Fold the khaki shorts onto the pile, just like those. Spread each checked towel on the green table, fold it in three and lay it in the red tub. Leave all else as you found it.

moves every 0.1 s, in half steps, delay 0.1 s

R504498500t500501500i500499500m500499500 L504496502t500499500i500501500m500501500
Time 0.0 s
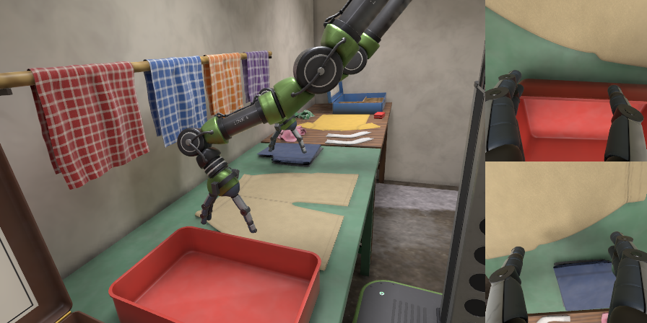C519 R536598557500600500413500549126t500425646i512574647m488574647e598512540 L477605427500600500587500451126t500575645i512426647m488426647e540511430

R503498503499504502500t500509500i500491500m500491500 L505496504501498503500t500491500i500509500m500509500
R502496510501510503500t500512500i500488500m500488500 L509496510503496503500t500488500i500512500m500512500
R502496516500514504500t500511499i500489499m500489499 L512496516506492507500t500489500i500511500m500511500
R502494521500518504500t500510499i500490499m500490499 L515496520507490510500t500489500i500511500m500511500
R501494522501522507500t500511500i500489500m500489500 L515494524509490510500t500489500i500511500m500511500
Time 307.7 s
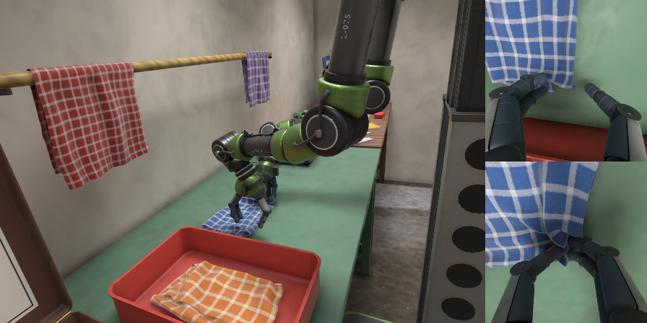C519 R509625495501600502548498588002t500489644i512510646m488507645e593538484 L491617449490599506587512451056t500538645i512464646m488464647e540537395

L497506503499500497500
L491514505496500494500
L485522509493500490500
L482526512492498488500
L482528512493498486500
L483524510494500489500
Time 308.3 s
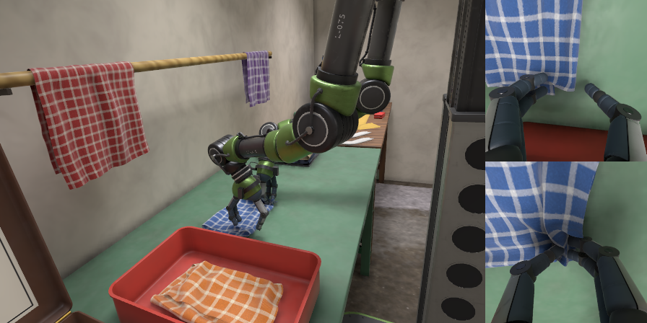C519 R509625495501600502548498588002t500489644i512510646m488507645e593538484 L489621451495600503587506451056t500538645i512464646m488464647e533535401

L489516506495500491500
hold
L499502502
hold
hold
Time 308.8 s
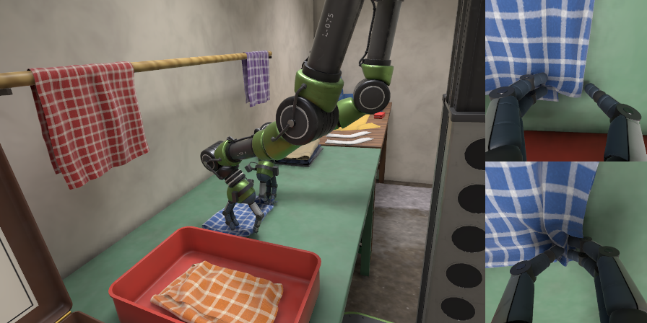C519 R509625495501600502548498588002t500489644i512510646m488507645e594538484 L487624452500600500587500452056t500538645i512464646m488464647e528533405

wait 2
L503500499
L503504499
L503506499
L501506498
L501506498
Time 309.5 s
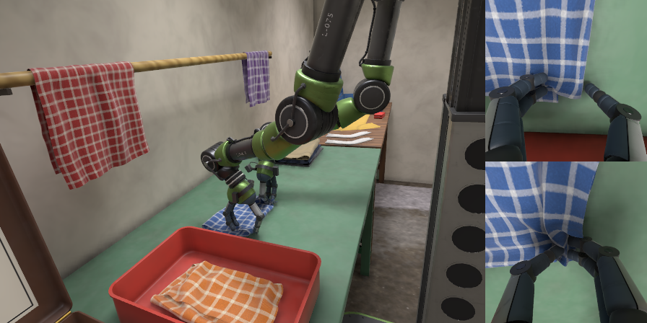C519 R509625495501600502548498588002t500489644i512510646m488507645e593538484 L487625452500600500587500451056t500538645i512464646m488464647e528533406

L501506498
L500506500
L501506498
hold
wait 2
L501504498t500495500i500505500m500505500
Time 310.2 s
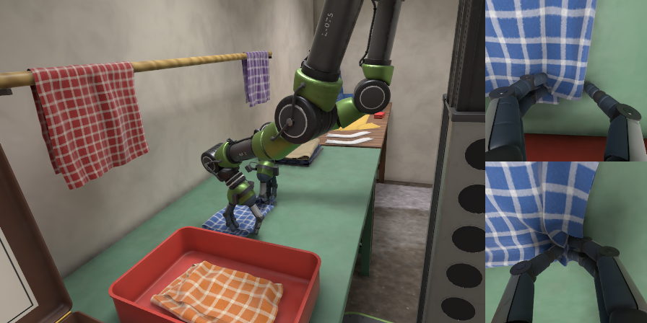C519 R509625495501600502548498588002t500489644i512510646m488507645e593538484 L487625452499600500587501451056t500538645i512464646m488465646e528533406

L498504499
L497504501t500495500
L497504501t500495500i500504500m500504500
L495504502t500495500i500504500m500504500
L495504502t500495500i500504501m500504501
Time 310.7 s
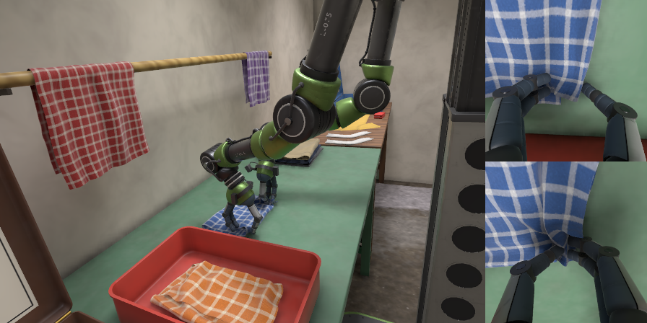C519 R509625495501600502548498588002t500489644i512510646m488507645e593538484 L486625453499600500587501452043t500530645i512470646m488470646e527532407

L495504502t500495500i500504501
L495504502t500495500i500504501m500504501
L495504502t500495500i500504500m500504501
L495504502t500495500i500504500m500504501
L495504502t500495500i500504500m500504500
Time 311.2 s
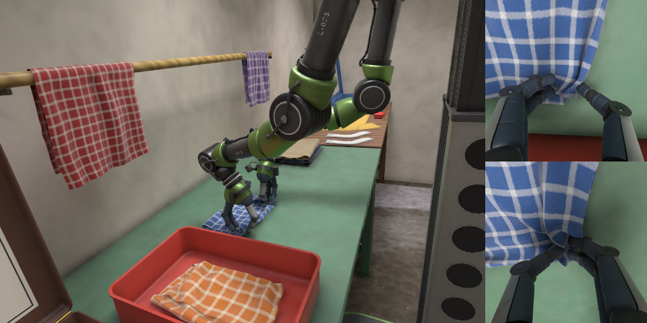C519 R509625495501600502548498588002t500489644i512510646m488507645e593538484 L484625454499600500587501452029t500523645i512477646m488477646e525531408

L495504502t500495500i500504501m500504501
L495504502t500495500i500504501m500503501
L495504502t500495500i500504501m500503501
L495504502t500495500i500504500m500504501
L495504502t500495500i500504500m500504501
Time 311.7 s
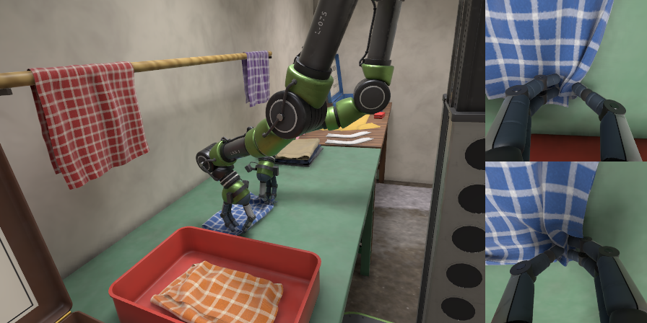C519 R509625495501600502548498588002t500489644i512510646m488507645e593538484 L482625455499600500587501452015t500516646i512484646m488484646e523530410

L495504502t500495500i500504501m500504501
L495504502t500494500i500504501m500504501
L495504502t500494499i500504500m500504500
L495504502t500493499i500505500m500504500
L496504500t500498499i500505500m500505500
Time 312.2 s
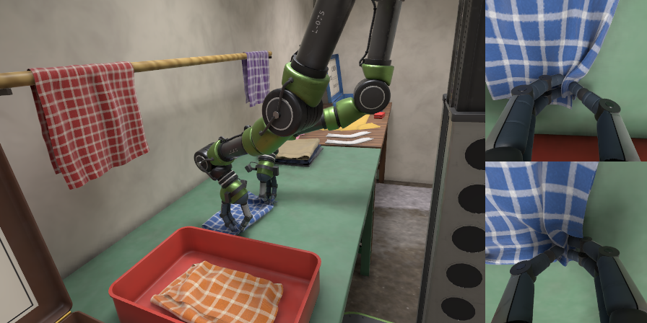C519 R509625495501600502548498588002t500489644i512510646m488507645e593538484 L481625456500600500587500451005t500512646i512489647m488489646e521529412

Lt500499499i500505500
Li500506500m500505500
Li500506500m500505500
L502504496i500506499m500505500
Li500507499m500506500
